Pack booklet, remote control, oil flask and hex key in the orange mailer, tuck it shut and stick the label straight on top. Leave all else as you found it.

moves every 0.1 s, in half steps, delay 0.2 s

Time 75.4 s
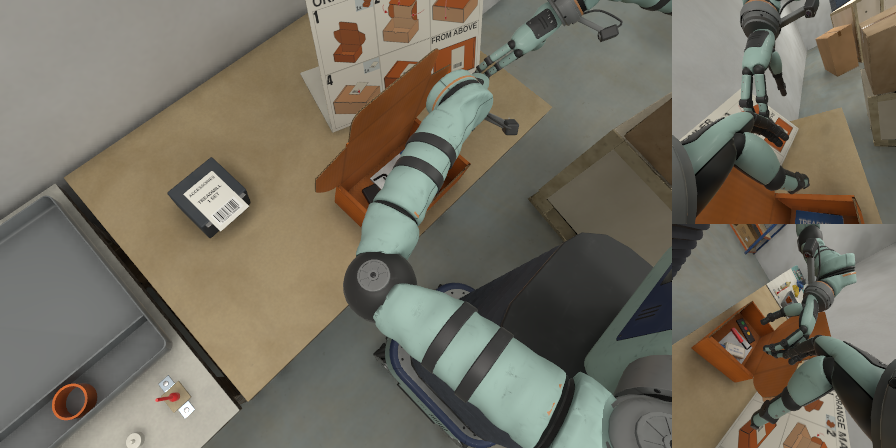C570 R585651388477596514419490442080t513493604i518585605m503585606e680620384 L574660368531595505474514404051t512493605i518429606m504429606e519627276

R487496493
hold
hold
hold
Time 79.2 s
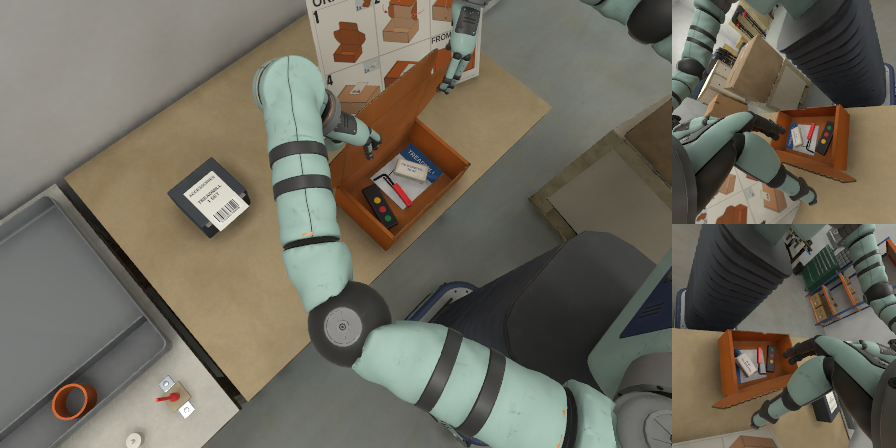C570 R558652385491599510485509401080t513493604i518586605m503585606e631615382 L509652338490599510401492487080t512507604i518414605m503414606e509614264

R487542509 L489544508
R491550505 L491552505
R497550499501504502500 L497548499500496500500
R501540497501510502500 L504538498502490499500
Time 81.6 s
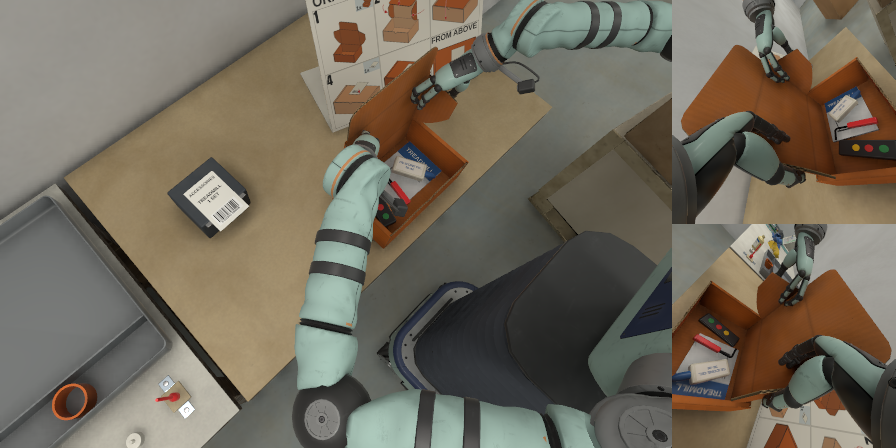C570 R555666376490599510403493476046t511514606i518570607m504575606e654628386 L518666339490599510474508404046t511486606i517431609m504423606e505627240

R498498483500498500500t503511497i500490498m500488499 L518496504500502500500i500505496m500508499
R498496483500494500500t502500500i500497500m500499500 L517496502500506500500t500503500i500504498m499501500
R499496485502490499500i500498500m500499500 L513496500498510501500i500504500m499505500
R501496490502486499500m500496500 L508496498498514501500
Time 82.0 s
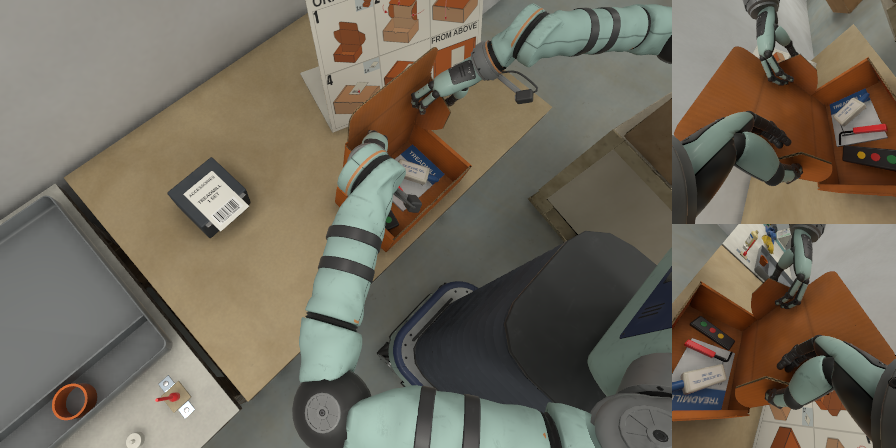C570 R554666372490599510403493478027t512522604i518559605m504564605e652628385 L522666340490599510477508403030t513478604i517439605m504433605e505627242

R503494494502480499500t501500500m500495500 L507494496499520503500
R506494494504474498500i500496500m500495500 L506494494497526504500t501500500i500503500m500504500
R507496496503472496500i500496500m500495500 L505496493497528504500i500504500m500504500
R508496498503470496500i500496500m500495500 L502498492496530502500i500504500m500504500
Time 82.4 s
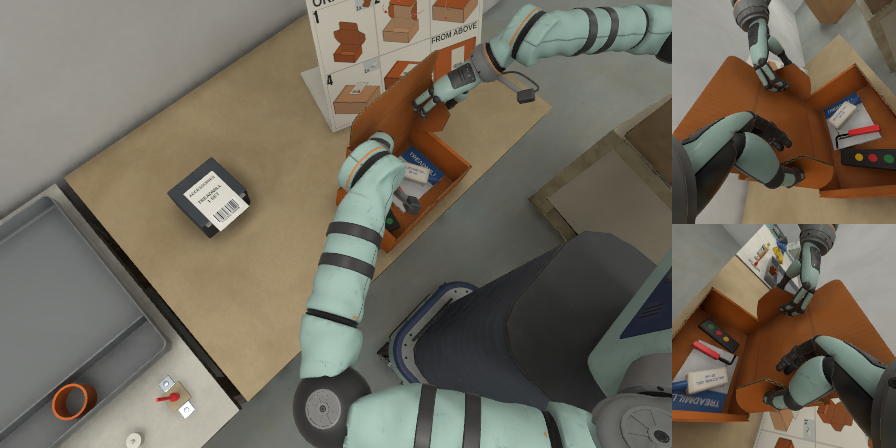C570 R554666370490599510405494468031t512516605i518558605m504562605e652628385 L523666340490599510467507406032t512485604i517443605m503437605e505626242

R509498500503472496500i500496500m500495500 L500498491496528502500i500504500m500504500
R509498500503478496500i500496500m500495500 L500498491497524504500i500504500m500504500
R504498500502488499500i500496500m500495500 L500498496498514501500i500504500m500504500
R502498499500496500500i500495500m500495500 L501498497500504500500i500504500m500504500
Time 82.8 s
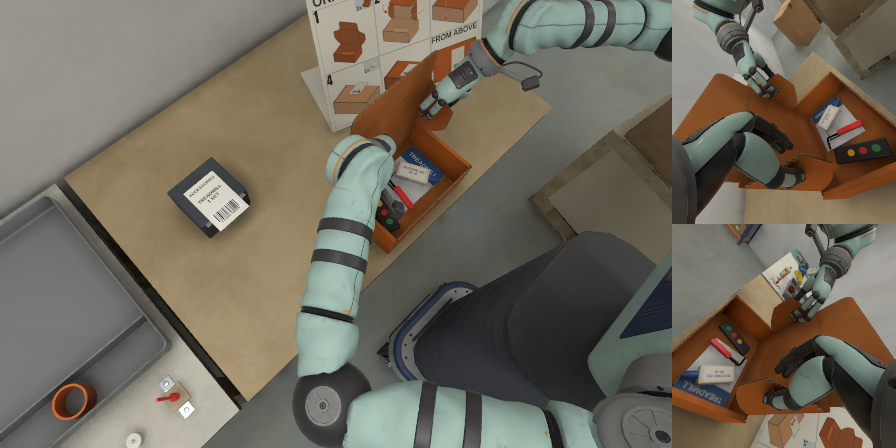C570 R555666370490599510415497448026t512516605i518553605m504557605e651627385 L524666339490599510447503415029t512486604i517447605m503442605e505626243

Ri500495500m500495500 L502496499i500505500m500504500
Ri500495500m500495500 Li500505500m500504500
Ri500495500m500495500 L502498499i500505500m500504500
Ri500495500m500495500 Li500505500m500504500
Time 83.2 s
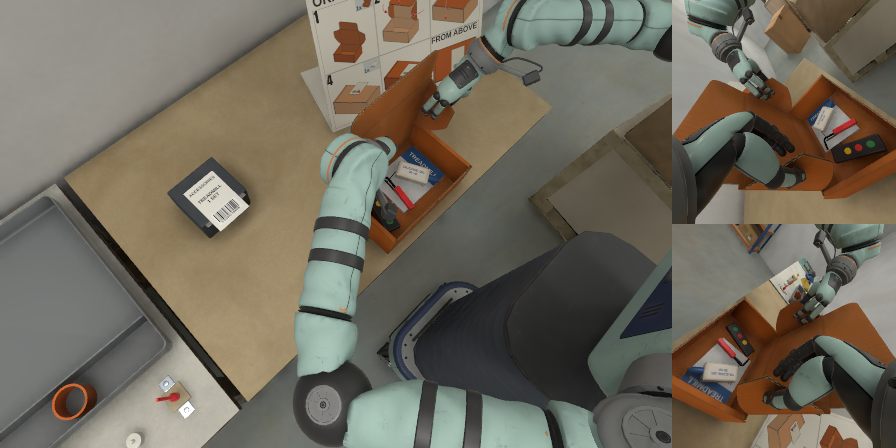C570 R556666370490599510418498443020t512516605i518548605m504551605e650627385 L523666338490599510442503419024t512486604i517452605m503447605e505626244

Rm500495500 Lm500504500
R503498496501500502500t500506499i500498499m500500499 L503498496m500504500
R510506490508500507500t501511498i500496498m500500499 L509504491506500506500m500505500
R519514485514500513500t501516497i499493497m500499499 L516512482514500513500m500505500
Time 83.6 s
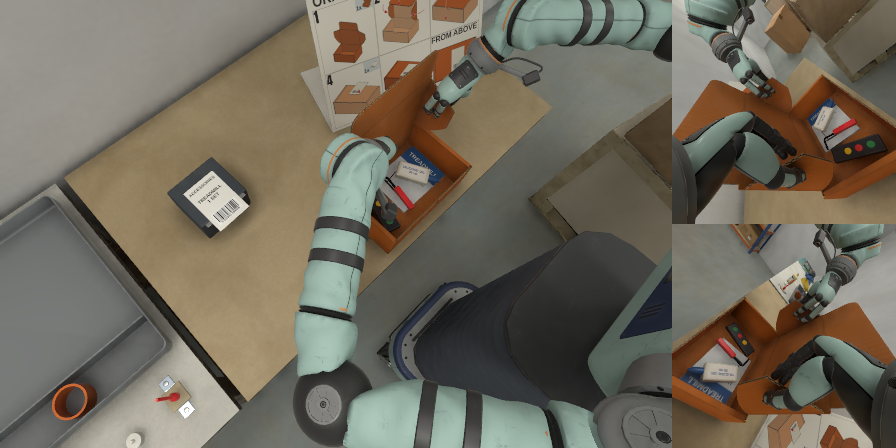C570 R556666370490599510418498443015t512516605i518543606m504545605e650627385 L523666338490599510442503419019t512486604i517457606m503452605e505626244

R524518478518500517500t502518495i499494496m500496498 L522520474519500519500t500495500i500502499m501500500
R528524471520500521500 L527526470521500523500t501490499i500505498m500500499
R528530471521500523500t502515496i500494497m500495499 L528530471523500522500t501484497i499508496m500501498
R527534474523500522500 L526532472523500522500t502482496i499509496m500503498
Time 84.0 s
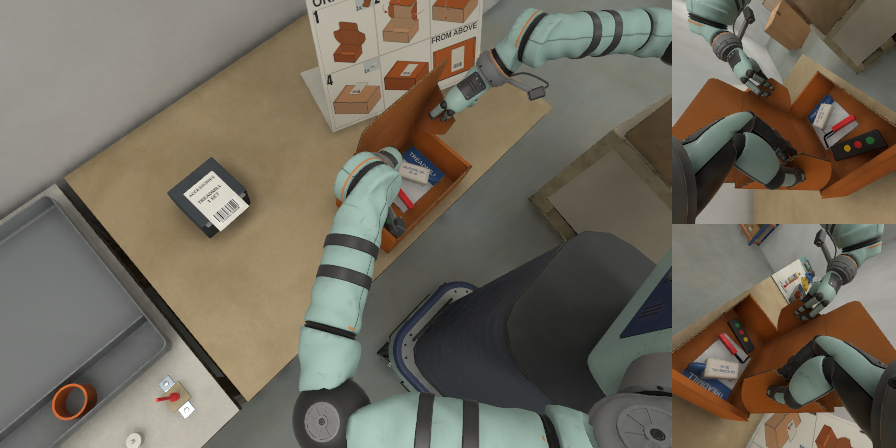C570 R560669367480596521418495443001t512525603i516536603m504542603e659632385 L527669334479595521441505419014t512485604i517460605m504456605e506631235

R526538477524498523500t502512497i500491496 L522536474523500522500
R525542479524498523500 L521540475523500522500t502488497i500507497m500504499
R523546483523500522500t502512497i500490495 L516544475521500523500i500508496
R523546488521500523500 L512544475521500523500t502488497i500509496m500503500
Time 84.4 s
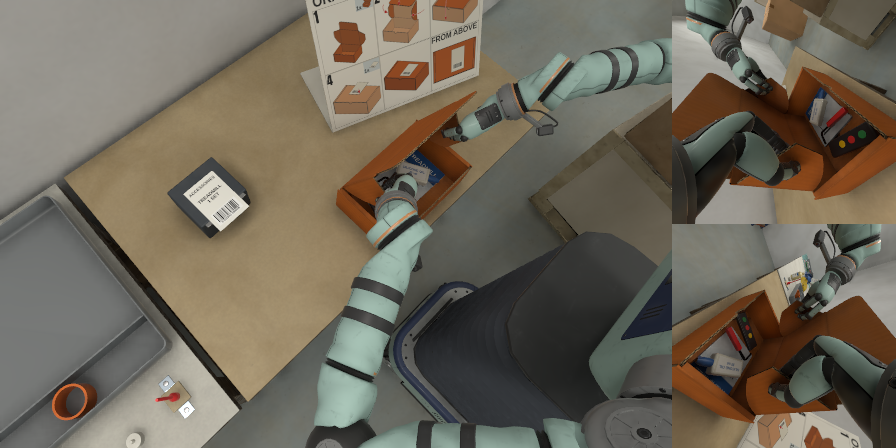C570 R564675363466587535419492442000t512527603i516537604m504539603e667640381 L531676329466587535440509420002t512475603i516464603m503458603e509639227

R520540491519500519500 L509538479519500519500t501487497m501503500
R518532495515500515500t501510497i498494497 L505530484515500515500t502486496
R512520498509500509500t501503499i499498499 L503518489507500510500t502485496m500503500
R504506500t501499500i501500500m500500499 Lm500503499
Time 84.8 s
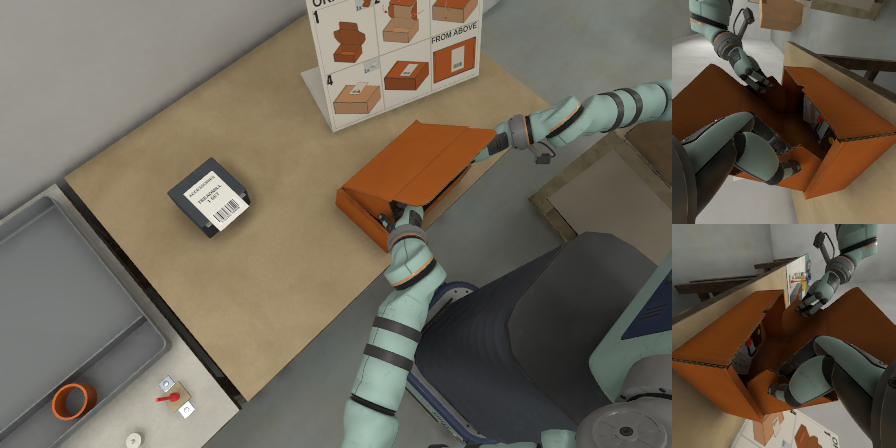C570 R569685360453574548421488440000t512526604i518536603m504539603e678653372 L533685325453574548439512422000t512475604i517465603m504462603e518652216

Rt501498500i502500501m500501500
Rt501498500i501502501m500502500
Rt501498500m500503500
Rt501495500i501507501m500508501
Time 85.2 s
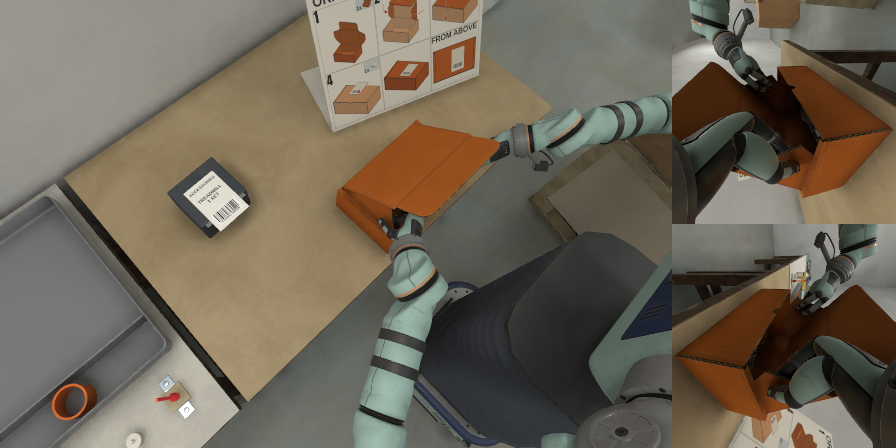C570 R570687360450570551421488439002t512524604i518537604m504540603e681655369 L533687324450570551438512422000t511475604i517465603m504462604e521655214

Rt501490500i501517501m500512501 Lt504486496
Rt501492500i500517501m500513501
Rt500497500m500510501
Rt500502500i499507499
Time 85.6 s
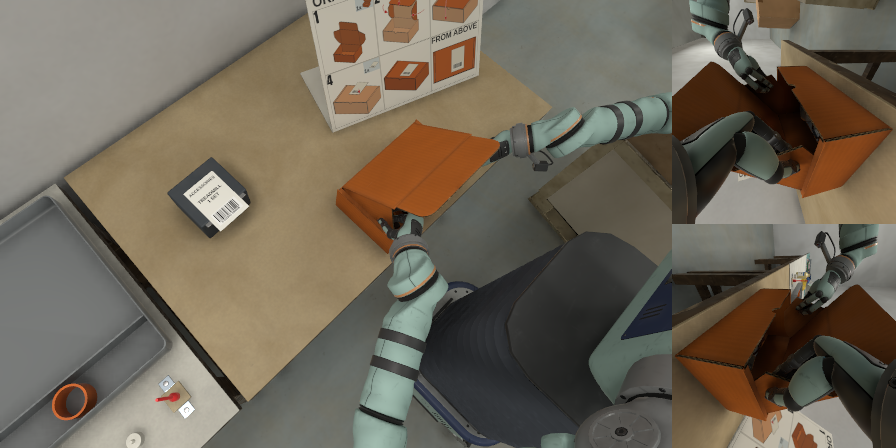C570 R570687360450570551421488439014t513519604i519544606m504547604e681655369 L533687324450570551438512422000t511475604i517465603m504462604e521655214

Rt500505501
R504496498t500505501i500502500
R513490491496500502500t500504500
R524484482496500505500
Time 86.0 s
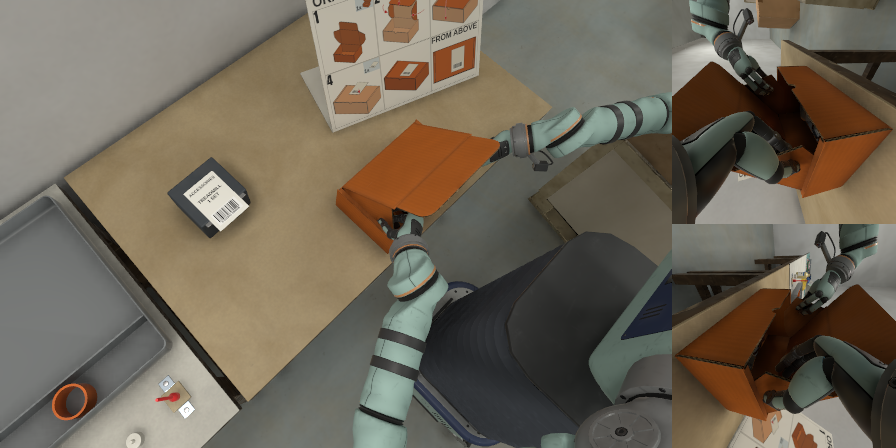C570 R570687360450570551421488439027t513517604i518556605m504557605e681655369 L533687324450570551438512422000t512475604i517465603m504462604e521655214

R536476474494500506500
R541470471490500507500t500497500i500503500m500504500
R535468468484500513500t500496500i500504500
R523470467478498519500
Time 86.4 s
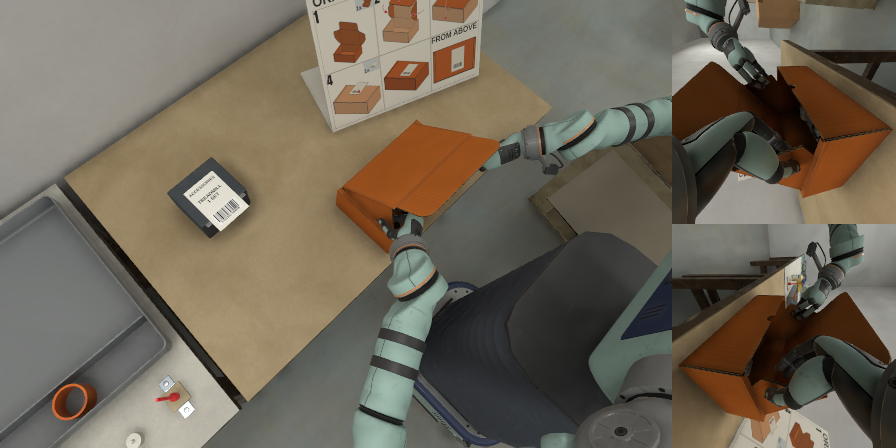C570 R576683356448571548422483440024t513521604i518558605m504557605e689654367 L533687324450570551438512422000t512475604i517465603m504462604e521655214

R512472468476498520500 Lt505486496
R506472469475500521500
R503472469473500521500
R503474469474498523500
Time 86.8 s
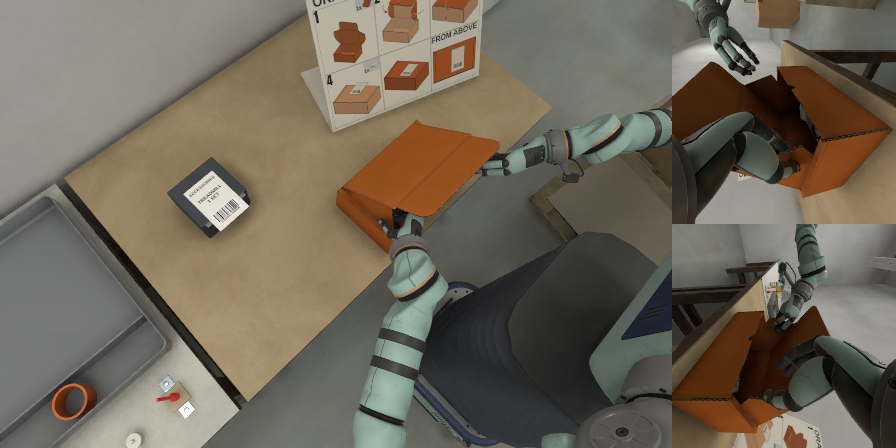C570 R580678350440570538425466443031t513517604i518562605m504561605e695655363 L533687324450570551438512422000t512475604i517465603m504462604e521655214

R503474469474498523500
R504474470473498521500
R504476470473498521500
R503476469474500523500
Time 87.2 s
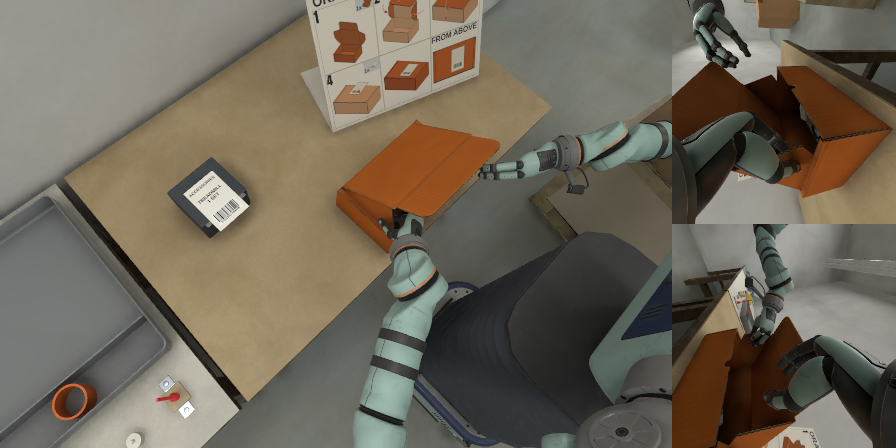C570 R580671341427565521434441454032t513517604i518562605m504561605e700659355 L533687324450570551438512422000t512475604i517465603m504462604e521655214

R501474472474500523500 Lm500504498
R498476476473498521500
R493478479473498521500
R490478482474498523500
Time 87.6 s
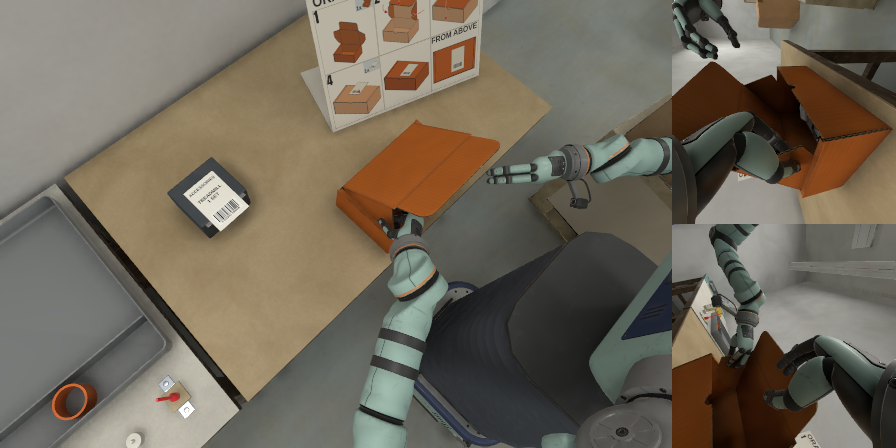C570 R581667336418556510445424466032t513517604i518562605m504561605e701662349 L533687324450570551438512422000t512475604i517465603m504462604e521655214

R486478487476498522500
R484480491475500521500
R478480494473500521500
R478484496475498521500
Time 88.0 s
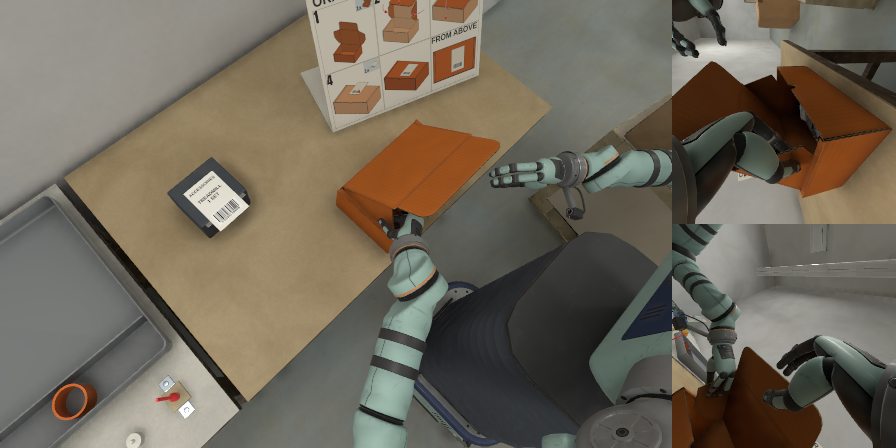C570 R578662332409542499459411482032t513517604i518562605m504561605e699667345 L533687324450570551438512422000t512475604i517465603m504462604e521655214

R487490498484498513500
hold
R502496499
hold
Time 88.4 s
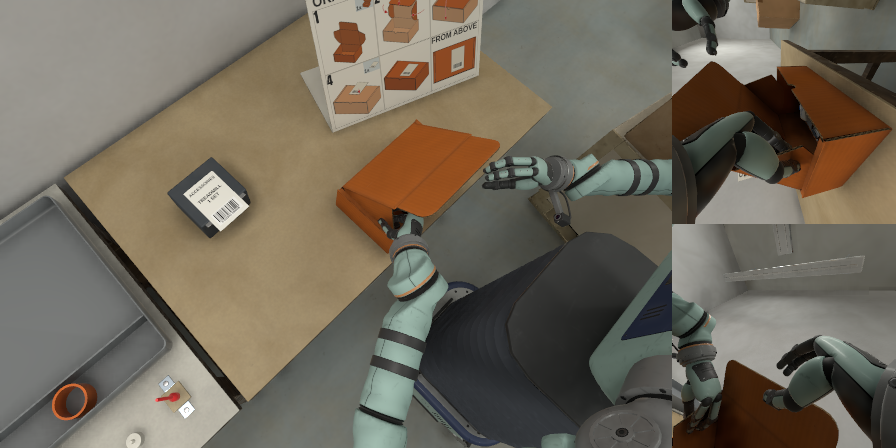C570 R574659331404528492472404498032t513517604i518562605m504561605e694671342 L533687324450570551438512422000t512475604i517465603m504462604e521655214

R499496498498500501500
R490490499489500508500 Lt506486496m500504497
R481486499480500518500
R478486498478500519500
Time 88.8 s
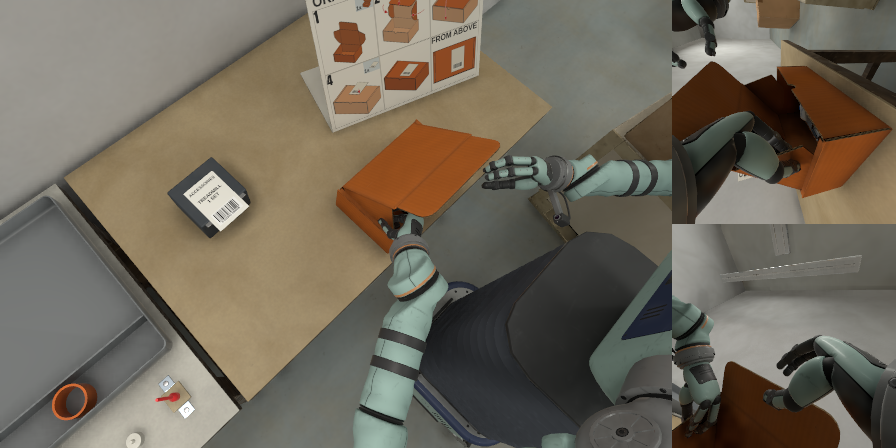C570 R573658331404525490474403502032t513517604i518562605m504561605e693672341 L533687324450570551438512422000t512475604i517465603m503462604e521655214

R483486498481500515500
R492490498489500508500
hold
hold
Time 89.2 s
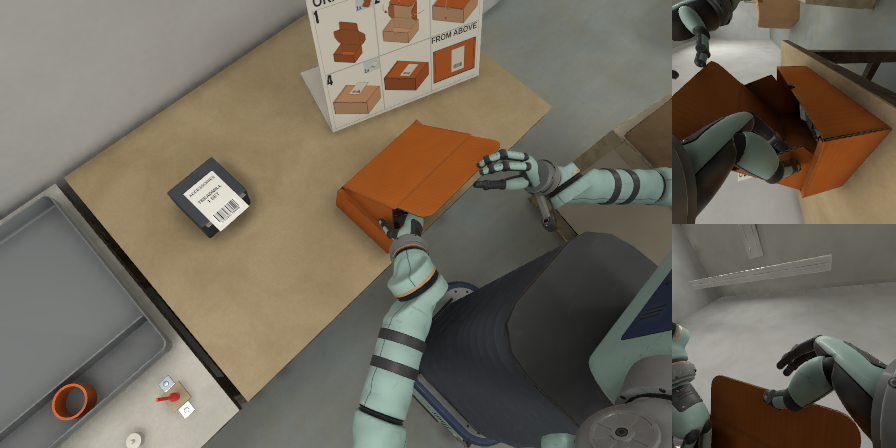C570 R569655331402513488485402515032t513517604i518562605m504561605e687675338 L533687324450570551438512422000t513475604i517465603m503462603e521655214

hold
R494506501t500501500i500498500m500499500 Lt506478491i498513492m502507496
R486514503t500508499i500495499m500498500 Lt506472487i497517489m502509495
R482518505t500502500i500498500 Lt506471487
R481518508500498500500t500505500i500497500 Lt507471487m502510494
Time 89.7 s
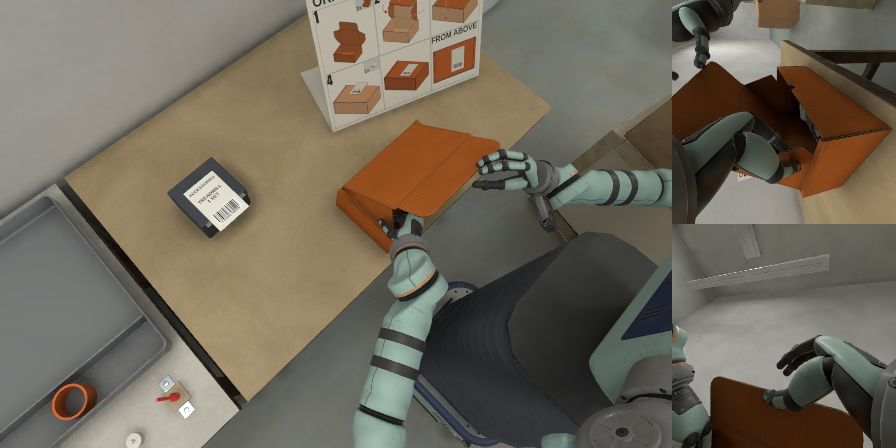C570 R568656331402513488485402515031t513517604i518561605m504561605e686675338 L533687324450570551438512422000t513474604i517465603m503462603e521655214

R481516508t501515496i499490498m500495499 Li497517489
R485516506t500501500i500499500m500499500
R492508502t501509497i500494498m500496499
Rt499492502i500505501m500501501
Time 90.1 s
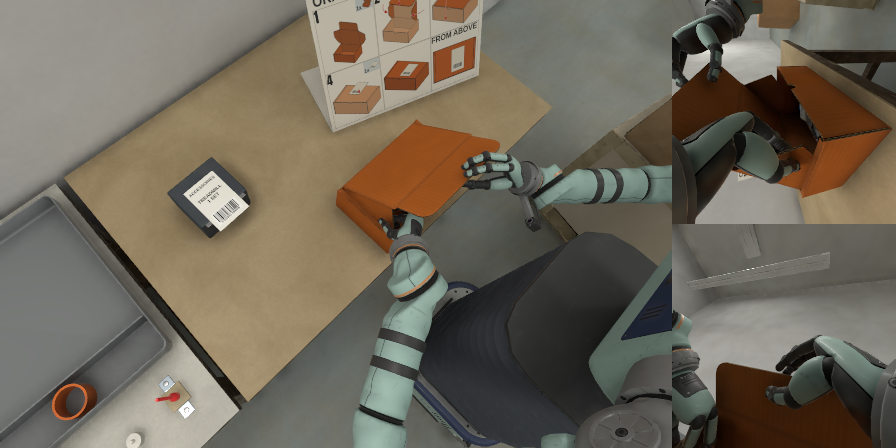C570 R563661333402513487485402515014t513528603i517553604m504557604e681676341 L533687324450570551438512422000t512474604i517465603m503462603e521655214

hold
Rt499496502i500502501m500499501
Rt500503501i500497501m500495500
hold
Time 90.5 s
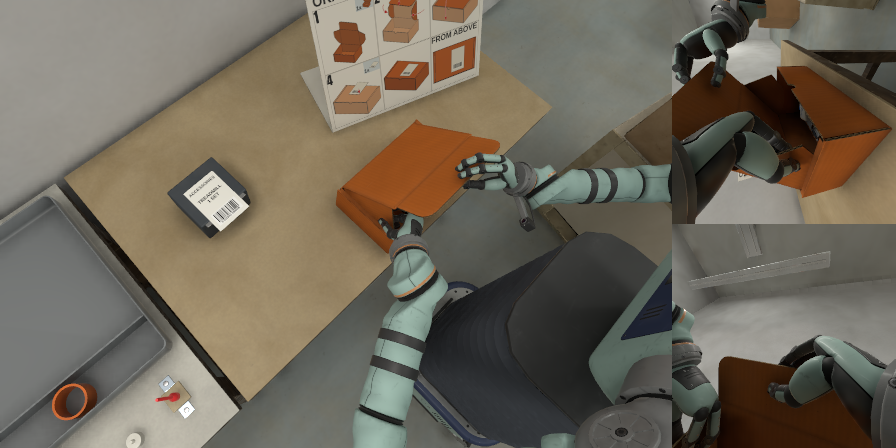C570 R562661333402513487485402515019t513524604i518556605m504557605e681676341 L533687324450570551438512422000t512474604i517465603m503462603e521655214

Rt500505500i500495500m500495500
Rt500505500i500494500m500495500
Rt500505500i500494500m500495500
Rt500505500i500494500m500495500
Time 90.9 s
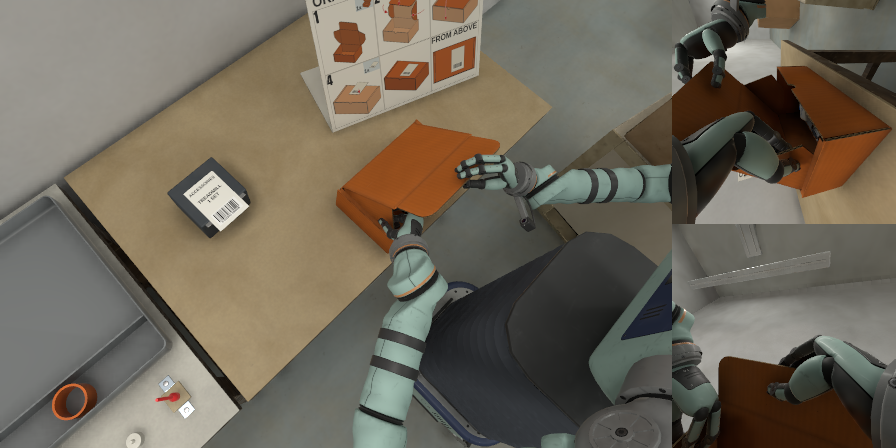C570 R562661333402513487485402515011t513528605i518552606m504552605e681676341 L533687324450570551438512422000t512474604i517465603m503462603e521655214

Rt500505500i500494500m500495500
Rt500505500i500499499m500495500 Lt505478492i498513492m501508495
Rt500506498i500493497m500499499 Lt502492498i499505498m500503499
Rt502518492i499485494m500496497 Lt500501500i500499500m500499500
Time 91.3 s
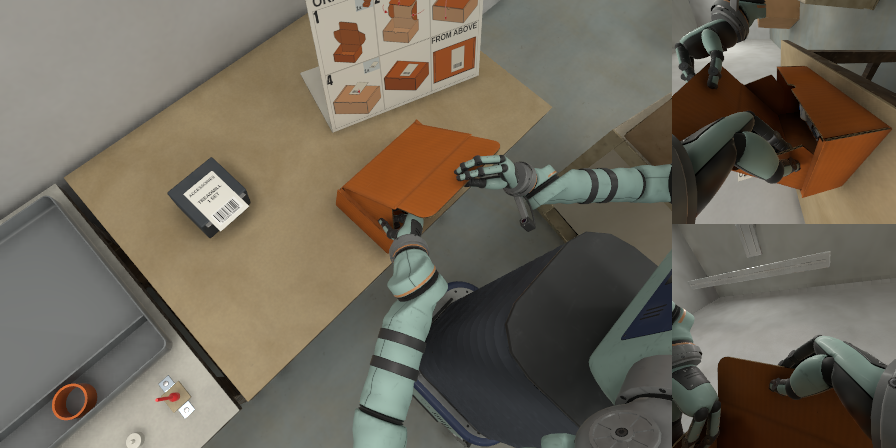C570 R562661333402513487485402515002t513532605i518548607m504545605e681676341 L533687324450570551438512422000t512474604i517465603m503462603e521655214

Rt503528485i498479490m500493495 Lt500501500m500499500
Rt504530483i498477488m500492495 Lt500501500i500498501m500498500
Ri497476488 Lt501501500i500497501m500497500
Rt503529484 Lt501504499i501491501m500492500
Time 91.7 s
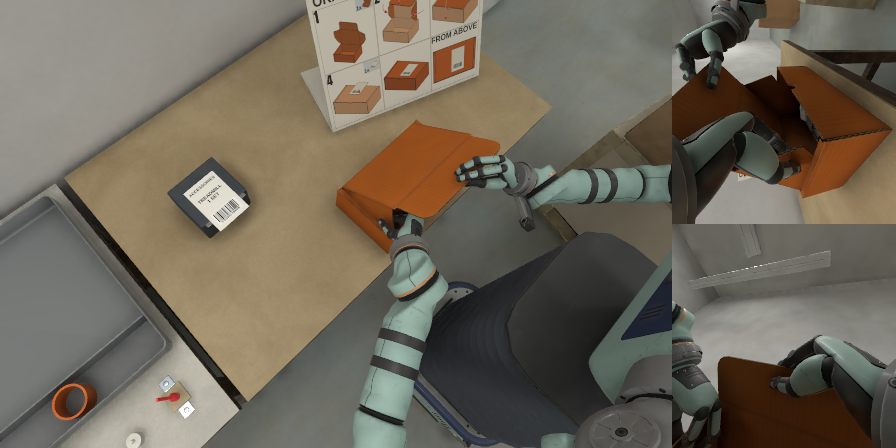C570 R562662333402513487485402515000t514535604i518546606m503543604e681676340 L533687324450570551438512422001t512476604i517465603m503461604e521655214

Lt501510500i501479501m500486501
Rt502529484 Lt500507500i501479500m500487501
Lt500502500i500486500m500490501
Lt500498501i500495501m500494501
